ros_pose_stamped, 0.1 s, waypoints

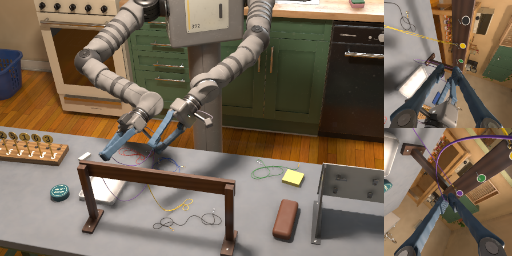R 727 -463 1023, 71 -68 -19, 65 52 55, 1. L 745 -305 1041, 52 -75 -41, 23 -34 91, 20. Camera 1907 -356 1965, -79 12 -60, 18 98 -5
right_pose: {position: {x: 0.7268, y: -0.4629, z: 1.0228}, orientation: {x: 0.485, y: 0.600, z: -0.055, w: 0.634}}
right_gripper: {position: 0.0007}
left_pose: {position: {x: 0.7450, y: -0.3051, z: 1.0414}, orientation: {x: 0.801, y: 0.251, z: 0.163, w: 0.518}}
left_gripper: {position: 0.0200}

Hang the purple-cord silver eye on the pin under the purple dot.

right_pose: {position: {x: 0.7503, y: -0.4714, z: 1.0236}, orientation: {x: 0.456, y: 0.615, z: -0.070, w: 0.639}}
right_gripper: {position: 0.0003}
left_pose: {position: {x: 0.7453, y: -0.3054, z: 1.0426}, orientation: {x: 0.804, y: 0.254, z: 0.161, w: 0.513}}
